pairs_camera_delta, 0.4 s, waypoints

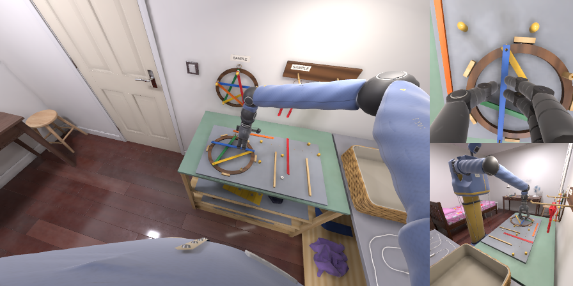R 172 5 1023, 1 59 81, -27 78 -57, 11, tips 0 -18 178, 15 15 178, -15 15 178. Base. Camera 887, 0 -62 -78

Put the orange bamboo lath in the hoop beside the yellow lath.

position x=+117 y=-77 z=+55 rotation rx=+6.1 ry=-0.3 rz=-1.4 grip=-2 thumb thumb_x=+0 thumb_y=+2 thumb_z=-1 index index_x=+0 index_y=+0 index_z=+0 middle middle_x=+0 middle_y=+0 middle_z=+0 | base forward=+0 left=+0 turn_left=+0.0
